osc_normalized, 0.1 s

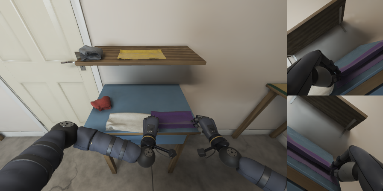R 537 -284 823, 73 15 -67, 67 8 74, 0, tips 14 40 125, 22 51 126, 4 50 125, -12 47 121, -28 49 109. L 536 -67 826, 72 -17 -67, -66 10 -74, 0, tips 14 -38 125, 21 -51 126, 4 -47 125, -13 -47 122, -27 -49 109. Base. Head 0 38. Camera 136 0 1329, 79 0 -62, 0 -100 0

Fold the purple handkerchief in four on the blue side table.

[0.001, 0.000, 0.006, 0.000, -0.007, 0.000, 1.00, 0.000, 0.000, 0.000, 0.000, 0.000, 0.000, 0.000, 0.000, 0.000, 0.000, 0.000, 0.000, 0.000, 0.000, 0.000, 0.003, -0.001, 0.005, 0.000, -0.007, 0.000, 1.00, 0.000, 0.000, 0.000, 0.000, 0.000, 0.000, 0.000, 0.000, 0.000, 0.000, 0.000, 0.000, 0.000, 0.000, 0.000, 0.000, 0.000, 0.000, 0.000, 0.000]
